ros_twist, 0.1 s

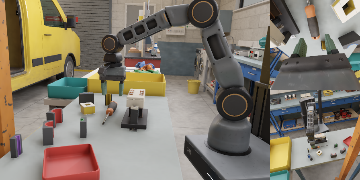R 457 -201 75, -1 0 -100, 96 -27 -1, 56. Base. Camera 535 723 298, -17 -96 -22, -98 17 4

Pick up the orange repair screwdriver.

twist: {linear: {x: 0.002, y: -0.001, z: -0.013}, angular: {x: 0.00, y: 0.00, z: 0.00}}
gripper: {position: 0.056}
cmd_vel: {linear: {x: 0.000, y: 0.000}, angular: {z: 0.00}}
